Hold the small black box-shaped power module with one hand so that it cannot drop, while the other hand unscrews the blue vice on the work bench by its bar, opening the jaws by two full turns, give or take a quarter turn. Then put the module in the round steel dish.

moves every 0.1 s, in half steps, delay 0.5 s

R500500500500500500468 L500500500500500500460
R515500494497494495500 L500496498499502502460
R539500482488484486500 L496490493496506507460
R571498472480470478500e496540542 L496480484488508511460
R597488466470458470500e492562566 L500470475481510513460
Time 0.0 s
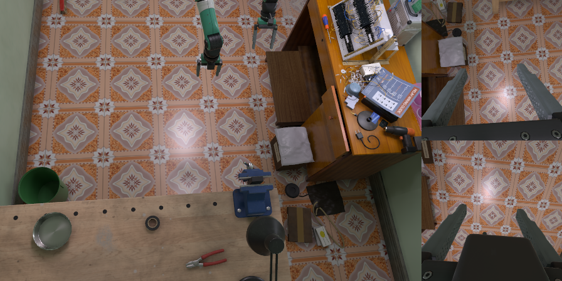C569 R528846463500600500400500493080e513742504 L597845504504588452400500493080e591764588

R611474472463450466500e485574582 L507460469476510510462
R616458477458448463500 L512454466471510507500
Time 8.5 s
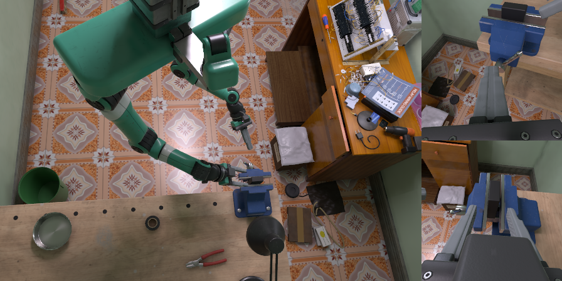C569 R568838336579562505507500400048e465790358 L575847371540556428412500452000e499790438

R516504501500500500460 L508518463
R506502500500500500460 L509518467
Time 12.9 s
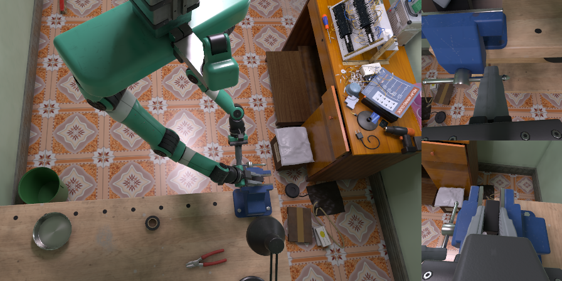C569 R583844336578563506507500400021e483780353 L564864355512563423401501485000e514794434

L597512512500466500500
L597484512495468496500
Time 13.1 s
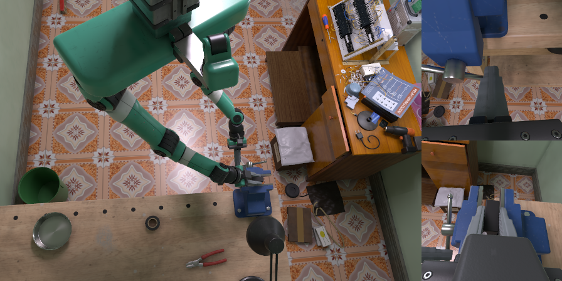C569 R583844336578563506507500400021e483780353 L565873355513567427401501483000e518794431

L594462508491472495500
L580436506488476492500
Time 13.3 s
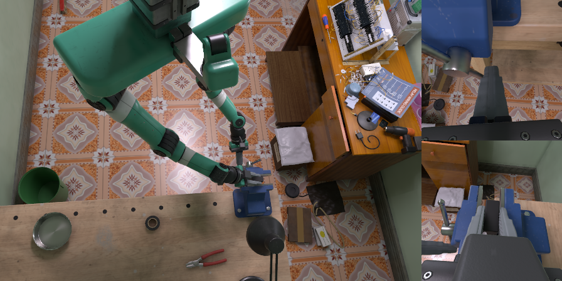C569 R582844336578563506507501400021e483780353 L570879356516569430403500478000e524794427

L564418505484482490500
L542402501482490490500
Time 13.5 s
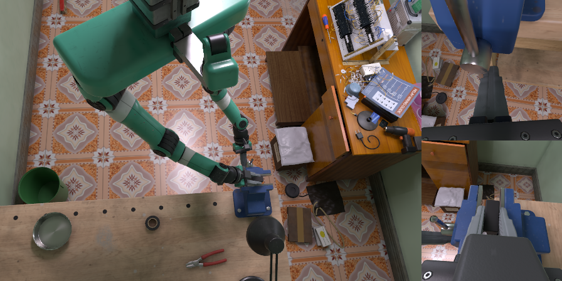C569 R582844336578563506507500400021e483780353 L577882356522570432405499469000e529794423

L519392500480496489500
L491388497480506489500
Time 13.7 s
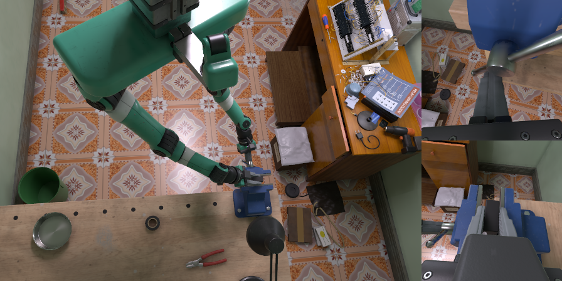C569 R582844336578563506507500400021e483780353 L584881358528569433408499461000e533793422

L460396493482514490500
L433416492487522494500
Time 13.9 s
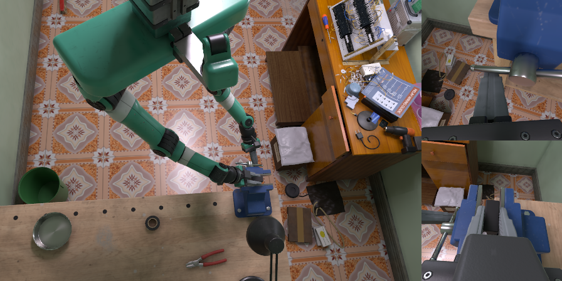C569 R582844336578563506508500400021e483780353 L590876358533566433411500455000e532793422

L418440492491526497500
L418466493494526498500
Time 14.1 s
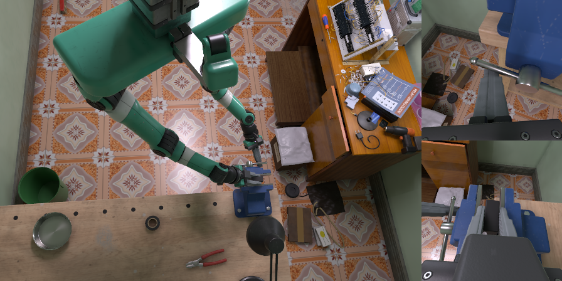C569 R582844336578563506508500400021e483780353 L592869359536562431412500453000e528794425

L428486495498524499500
L451496496
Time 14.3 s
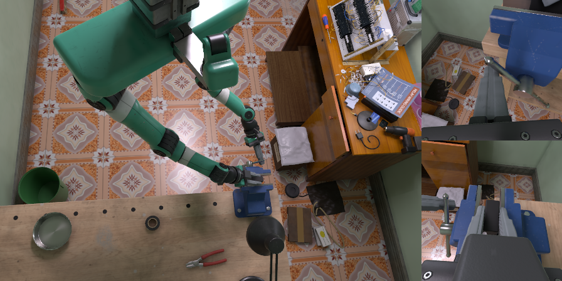C569 R582844336578563506508500400021e483780353 L591861359537558427411500455000e523794428

hold
hold
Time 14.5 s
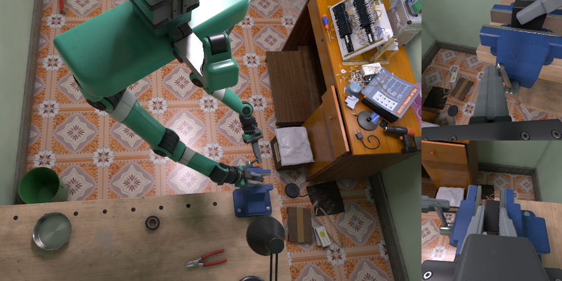C569 R583844336578563506508500400021e483780353 L586854359533555423408500460000e517794431

hold
hold
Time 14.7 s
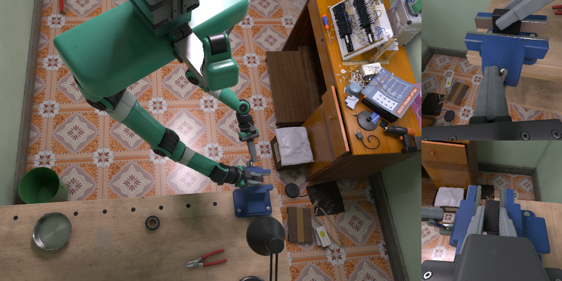C569 R583844336578563506508500400021e483780353 L579851358528554421406501467000e513794433

R497486501 L496492511500496500500
R494468506 L496486526502488501500
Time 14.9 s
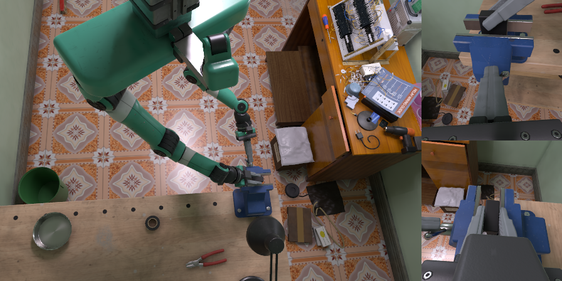C569 R583844336578563506508500400021e483780353 L575851358525554419404501471000e511793434

R487440508 L493476546504478501500
R475422506 L494472561503468503500
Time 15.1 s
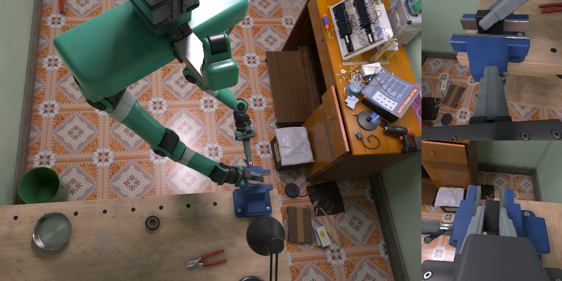C569 R583844336578563506507500400021e483780353 L574851358524554419404500472000e511793435

R456412494500506494500 L498474569503462503500
R434416478500510487500 L502478570504460501540
R408442461501520485500 L505486561502464501540
